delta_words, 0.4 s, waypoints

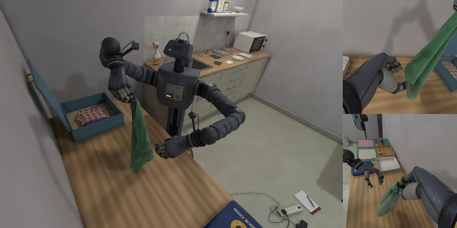R -130 383 567, 42 91 -1, -2 0 -100, 0, tips 14 43 124, 22 52 126, 3 50 125, -13 47 121, -27 49 110. L 7 574 502, -52 65 56, 73 0 68, 37, tips 15 -21 125, 20 -73 126, 4 -73 125, -13 -73 121, -28 -75 109. Base. Camera 1690, 5 62 78, 100 -9 0

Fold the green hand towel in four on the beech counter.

R right 0 open 1t507542474i496473486m502489493r500501500l500501500 L right 10 up 1 near 8 tipaway 2 ccw 2 tipleft 1 close 1t500500500i500500500m500500500r500500500l500500500 B500500500
